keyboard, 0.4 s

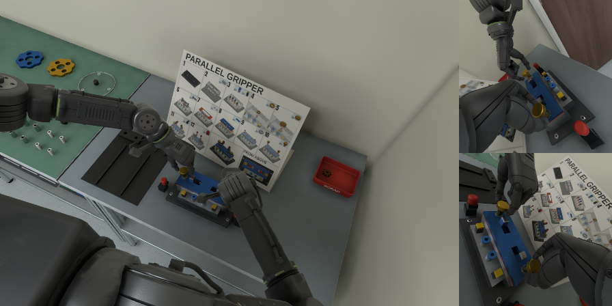R 37 777 376, 2 100 -4, -3 4 100, 17, tips 10 19 104, 12 60 106, 5 37 55, -8 33 50, -18 33 45. L -91 778 439, 2 100 0, -92 2 38, 16, tips 16 -20 105, 12 -61 106, 6 -37 55, -8 -34 50, -18 -33 45. Base. Camera 876, 5 84 54, 100 -6 0

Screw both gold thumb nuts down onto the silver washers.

R> q25 thumb 1 0 0 middle 0 0 5 ring 0 0 2 little -1 0 2 L> d1 s1 q24 z2 thumb -1 1 0 middle 0 0 6 ring 0 1 3 little 0 0 3
